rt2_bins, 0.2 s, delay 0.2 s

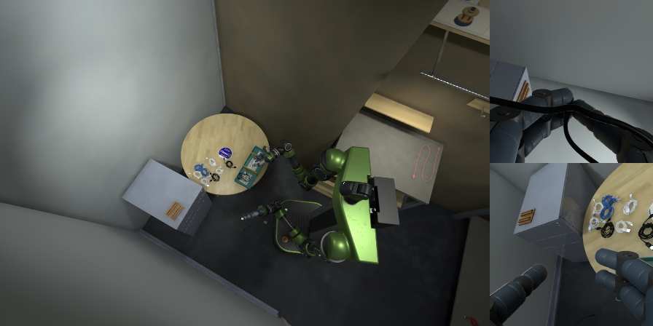R 494 -302 433, 79 21 -57, -16 -84 -52, 46, tips 0 -32 146, 12 31 146, -12 31 147. L 521 73 372, 90 44 2, -8 12 99, 0, tips 0 7 144, 12 -8 146, -12 -8 146. Base. Camera 518 307 1984, 3 -36 -93, -99 -11 1

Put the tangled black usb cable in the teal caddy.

0 128 128 128 128 128 128 163 128 128 128 128 128 128 128 128 128 116 135 104 181 153 178 255 128 128 128 128 128 128 128 128 128 128 128 128
